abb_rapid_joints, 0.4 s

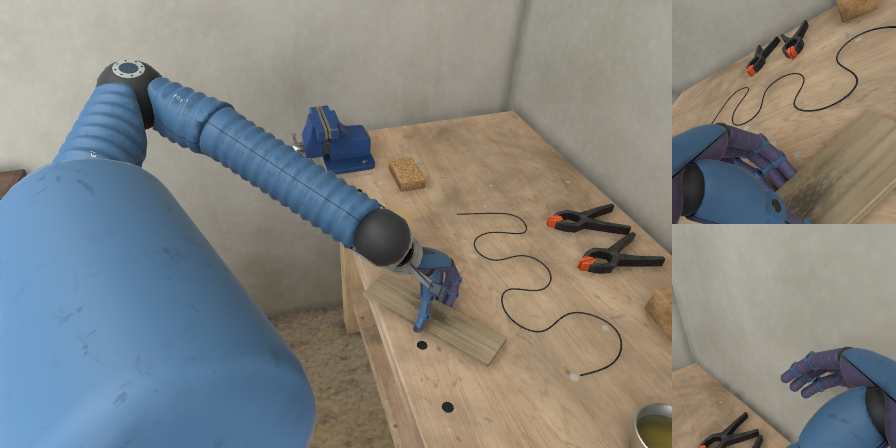R joints 65 57 -29 110 62 -65 75, 801 -327 280, 36 67 -65, 92 -36 13, 116, tips 15 -27 139, 23 111 142, 6 111 142, -11 112 137. L joints 115 36 -112 128 54 -62 96, 600 2 17, -5 -14 -99, -98 20 2, 68, tips 16 4 143, 22 -79 143, 6 -78 142, -10 -77 137. Torso joints 232. Camera 28 -204 704, 63 46 -63, 55 -83 -4
T_ROB_R: MoveAbsJ [65.1,56.8,-28.9,110.5,61.7,-64.5,74.9], vmax, fine, tool0;
T_ROB_R: g_MoveTo 116.2;
T_ROB_R: Set_thumb [15.1,-27.0,138.7];
T_ROB_R: Set_index [23.0,110.7,142.2];
T_ROB_R: Set_middle [6.0,111.0,142.1];
T_ROB_R: Set_ring [-10.5,111.5,137.5];
T_ROB_L: MoveAbsJ [114.9,35.9,-111.9,128.2,54.4,-62.1,96.2], vmax, fine, tool0;
T_ROB_L: g_MoveTo 67.6;
T_ROB_L: Set_thumb [15.5,4.0,142.7];
T_ROB_L: Set_index [22.1,-78.7,142.6];
T_ROB_L: Set_middle [5.8,-78.3,141.9];
T_ROB_L: Set_ring [-10.4,-77.0,137.4];
Set_torso [231.6];

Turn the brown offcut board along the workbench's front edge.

T_ROB_R: MoveAbsJ [64.8,56.9,-28.9,110.4,61.7,-64.3,74.9], vmax, fine, tool0;
T_ROB_L: MoveAbsJ [116.5,41.7,-115.4,124.5,62.3,-45.7,69.7], vmax, fine, tool0;
T_ROB_L: g_MoveTo 52.5;
T_ROB_L: Set_thumb [12.3,-7.2,145.1];
T_ROB_L: Set_index [23.2,-71.7,140.7];
T_ROB_L: Set_middle [5.9,-76.4,141.5];
T_ROB_L: Set_ring [-10.4,-75.0,137.4];
Set_torso [233.8];
